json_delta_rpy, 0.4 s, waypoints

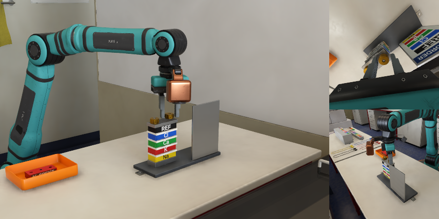R 824 -63 171, 0 0 -100, 75 67 0, 36. Camera 1418 -1216 521, -45 85 -25, 88 47 0

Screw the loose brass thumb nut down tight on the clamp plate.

{"arm": {"position": {"x": -0.6, "y": -0.4, "z": -0.4}, "rotation": {"roll": 0.1, "pitch": -0.2, "yaw": 60.4}}}
